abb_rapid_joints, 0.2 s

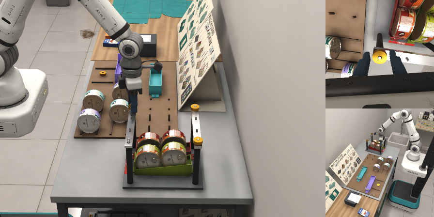R joints 10 25 116 0 39 157, 518 -79 187, 0 0 -100, 23 -97 0, 40. Torso joints 610. Base. Camera 616 -1439 1044, 0 84 -54, 100 0 1
MoveAbsJ [9.7,25.2,116.1,-0.3,38.8,156.9], vmax, fine, tool0;
g_MoveTo 40.1;
Set_torso [609.8];
Set_base [0.0,0.0,0.0];

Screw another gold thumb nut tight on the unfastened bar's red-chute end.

MoveAbsJ [9.7,25.2,116.1,-0.4,38.9,149.0], vmax, fine, tool0;
